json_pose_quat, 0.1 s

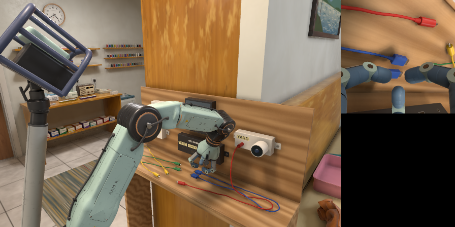R 527 0 904, 3 42 -91, 4 91 42, 20, tips 0 -18 133, 16 9 132, -15 9 132. Base. Camera -190 -503 1393, 71 66 -27, 68 -74 -3
{"arm": {"position": [0.527, 0.000, 0.904], "rotation": [0.009, 0.022, 0.976, 0.215], "gripper": 0.020, "thumb": [0.000, -0.018, 0.133], "index": [0.016, 0.009, 0.132], "middle": [-0.015, 0.009, 0.132]}, "base": [0.000, 0.000, 0.000]}

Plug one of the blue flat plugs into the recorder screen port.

{"arm": {"position": [0.531, 0.005, 0.893], "rotation": [-0.007, -0.032, 0.975, 0.218], "index": [0.016, 0.010, 0.132], "middle": [-0.016, 0.009, 0.132]}}
